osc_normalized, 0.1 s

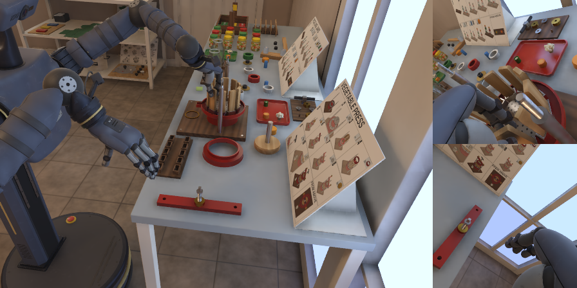R 478 -248 203, 0 0 -100, 100 0 0, 96, tips 15 -12 123, 21 106 124, 4 106 125, -13 107 122, -28 104 102. L 607 255 151, 4 2 -100, -54 -84 -3, 6, tips 15 -36 124, 23 -56 126, 6 -57 125, -10 -43 56, -22 -42 51. Base. Camera 730 -795 689, -8 81 -59, 99 13 4

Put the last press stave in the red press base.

[0.000, 0.000, 0.000, 0.000, 0.000, 0.000, -1.00, 0.000, 0.000, 0.000, 0.000, 0.000, 0.000, 0.000, 0.000, 0.000, 0.000, 0.000, 0.000, 0.000, 0.000, 0.000, -0.003, -0.002, 0.003, 0.000, 0.000, 0.000, 1.00, -0.003, 0.029, 0.009, 0.001, -0.016, 0.006, 0.003, -0.016, 0.006, 0.000, 0.000, 0.000, 0.000, 0.000, 0.000, 0.000, 0.000, 0.000]
